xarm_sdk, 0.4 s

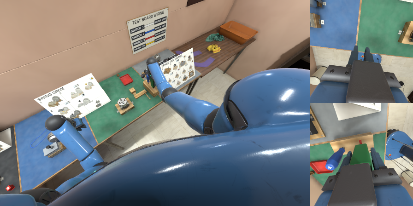R 673 -257 1007, 2 -6 -100, -96 -26 0, 56. L 461 354 1048, 20 5 -98, 21 -98 0, 22. Base. Camera 91 -25 1740, 45 -19 -87, -39 -92 0
right.set_servo_cartesian([672.7, -257.1, 1006.5, -179.9, -3.7, -74.7])
right.set_gripper_position(502)
left.set_servo_cartesian([461.2, 354.3, 1048.3, -179.8, -12.1, 12.2])
left.set_gripper_position(194)
base.move(0.0, 0.0, 0.0)

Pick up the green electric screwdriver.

right.set_servo_cartesian([673.0, -257.0, 1012.5, -179.8, -3.7, -74.8])
right.set_gripper_position(330)
left.set_servo_cartesian([461.2, 354.2, 1048.4, -179.8, -12.1, 12.2])
base.move(-0.1, -0.1, 0.0)
